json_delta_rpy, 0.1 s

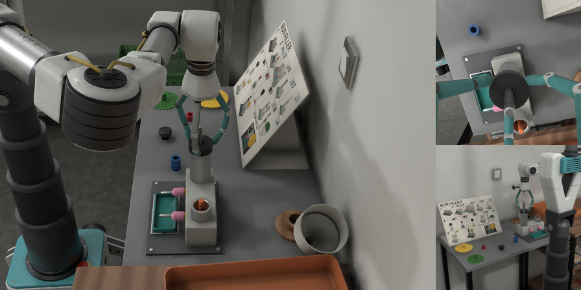R 456 -150 148, 0 0 -100, 71 -71 0, 52, tips 0 -31 198, 28 17 199, -28 17 199. Camera 397 -1047 897, 9 76 -64, 100 -9 3

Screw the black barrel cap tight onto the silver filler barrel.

{"arm": {"rotation": {"roll": 0.1, "pitch": 0.1, "yaw": -9.3}, "grip": 0.21, "index": {"index_x": -1.2, "index_y": -1.1, "index_z": 0.0}}}
